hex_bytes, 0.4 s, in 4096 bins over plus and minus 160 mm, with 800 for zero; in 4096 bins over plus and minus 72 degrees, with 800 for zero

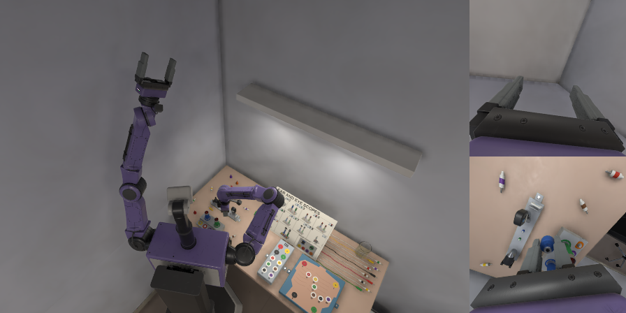R -68 1462 890, 0 100 0, 2 0 -100, 26. L -250 417 825, 38 -87 31, 65 48 59, 94. Base. Camera 1577, -1 73 68, 100 1 0

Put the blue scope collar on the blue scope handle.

42F75B6FB802803685FFF7FD7FE7FF800800800000800800800
